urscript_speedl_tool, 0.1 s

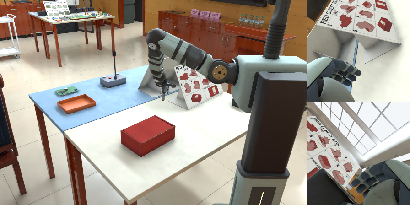R 693 769 1617, -65 51 57, -38 -86 34, 28, tips 13 19 104, 18 59 105, 3 59 105, -11 59 102. L 82 681 1443, 2 100 9, -27 10 -96, 70, tips 13 2 104, 17 -81 105, 3 -81 105, -10 -81 103. Base. Camera 1629, 1 45 89, 100 -2 0

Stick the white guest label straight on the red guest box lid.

speedl(in_tool([0.000, 0.000, 0.000, 0.00, 0.00, 0.00]), a=5) # right
rq_move(191) # right
set_thumb([0.000, 0.000, 0.000]) # right
set_index([0.000, -0.012, 0.000]) # right
set_middle([0.000, -0.016, 0.000]) # right
set_ring([0.000, -0.020, 0.000]) # right
speedl(in_tool([0.000, 0.000, 0.000, 0.00, 0.00, 0.00]), a=5) # left
rq_move(34) # left
set_thumb([0.000, 0.000, 0.000]) # left
set_index([0.000, 0.000, 0.000]) # left
set_middle([0.000, 0.000, 0.000]) # left
set_ring([0.000, 0.000, 0.000]) # left
set_base([0.000, 0.000, 0.00])
